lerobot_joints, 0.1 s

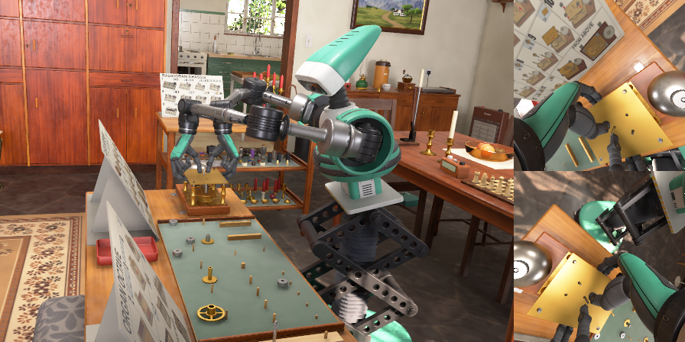R joints 121 34 -100 106 -69 80 57, 490 -43 114, 49 23 -84, -85 -7 -52, 36, tips 15 21 124, 24 72 125, 6 72 125, -10 41 66, -21 40 59. L joints 115 4 -98 62 -87 94 -114, 568 -29 114, -54 4 -84, -83 -22 52, 36, tips 15 -22 124, 24 -72 125, 7 -73 125, -10 -40 67, -21 -39 60. Torso joints 134. Base. Camera 603 1579 595, -15 -95 -27, -99 13 8
{"right_j1.pos": 121.0, "right_j2.pos": 34.5, "right_j3.pos": -100.5, "right_j4.pos": 105.7, "right_j5.pos": -69.2, "right_j6.pos": 79.8, "right_j7.pos": 57.2, "right_grip.pos": 38, "right_thumb_x.pos": 15.1, "right_thumb_y.pos": 21.0, "right_thumb_z.pos": 124.5, "right_index_x.pos": 23.7, "right_index_y.pos": 72.0, "right_index_z.pos": 125.4, "right_middle_x.pos": 6.3, "right_middle_y.pos": 72.3, "right_middle_z.pos": 125.2, "right_ring_x.pos": -9.7, "right_ring_y.pos": 40.6, "right_ring_z.pos": 65.6, "right_little_x.pos": -21.1, "right_little_y.pos": 39.6, "right_little_z.pos": 59.1, "left_j1.pos": 115.5, "left_j2.pos": 4.0, "left_j3.pos": -98.2, "left_j4.pos": 61.6, "left_j5.pos": -86.9, "left_j6.pos": 93.9, "left_j7.pos": -114.1, "left_grip.pos": 37, "left_thumb_x.pos": 15.4, "left_thumb_y.pos": -21.6, "left_thumb_z.pos": 124.4, "left_index_x.pos": 23.8, "left_index_y.pos": -72.4, "left_index_z.pos": 125.4, "left_middle_x.pos": 7.0, "left_middle_y.pos": -72.7, "left_middle_z.pos": 125.5, "left_ring_x.pos": -9.8, "left_ring_y.pos": -40.4, "left_ring_z.pos": 66.5, "left_little_x.pos": -21.4, "left_little_y.pos": -38.9, "left_little_z.pos": 60.0, "t1.pos": 133.8, "forward.pos": 0.0, "left.pos": 0.0, "turn_left.pos": 0.0}

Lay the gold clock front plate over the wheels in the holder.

{"right_j1.pos": 120.6, "right_j2.pos": 34.6, "right_j3.pos": -100.7, "right_j4.pos": 105.8, "right_j5.pos": -69.5, "right_j6.pos": 79.5, "right_j7.pos": 57.1, "right_grip.pos": 37, "right_thumb_x.pos": 15.0, "right_thumb_y.pos": 21.1, "right_thumb_z.pos": 124.5, "right_index_x.pos": 23.7, "right_index_y.pos": 71.0, "right_index_z.pos": 124.4, "right_middle_x.pos": 6.0, "right_middle_y.pos": 71.2, "right_middle_z.pos": 124.8, "right_ring_x.pos": -9.7, "right_ring_y.pos": 40.6, "right_ring_z.pos": 65.6, "right_little_x.pos": -21.7, "right_little_y.pos": 39.6, "right_little_z.pos": 58.6, "left_j1.pos": 115.2, "left_j2.pos": 4.1, "left_j3.pos": -98.4, "left_j4.pos": 62.1, "left_j5.pos": -87.1, "left_j6.pos": 93.5, "left_j7.pos": -113.7, "left_grip.pos": 36, "left_thumb_x.pos": 15.4, "left_thumb_y.pos": -21.5, "left_thumb_z.pos": 124.4, "left_index_x.pos": 23.4, "left_index_y.pos": -70.8, "left_index_z.pos": 125.0, "left_middle_x.pos": 6.0, "left_middle_y.pos": -70.7, "left_middle_z.pos": 124.5, "left_ring_x.pos": -10.6, "left_ring_y.pos": -40.5, "left_ring_z.pos": 66.0, "left_little_x.pos": -21.2, "left_little_y.pos": -38.9, "left_little_z.pos": 60.1, "t1.pos": 134.0, "forward.pos": -0.1, "left.pos": 0.1, "turn_left.pos": 0.0}
